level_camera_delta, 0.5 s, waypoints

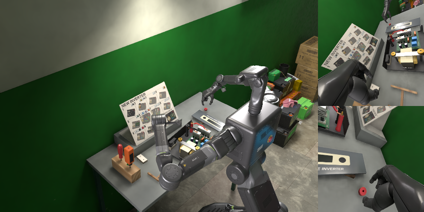R 365 1311 1894, 0 100 0, -99 0 -17, 25, tips 15 19 124, 15 74 125, 6 44 74, -10 40 66, -21 39 60. L 8 1100 1266, 0 100 0, -1 0 -100, 19, tips 15 -23 124, 15 -71 125, 6 -43 74, -10 -40 66, -22 -39 59. Base. Camera 1375, 0 57 82, 100 1 0

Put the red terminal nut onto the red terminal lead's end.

R495501500500500500500t500500500i500500500m500500500r500501499l500500500 L494503501500500500501t500500500i500500500m500499500r500500500l500500501 B499499500
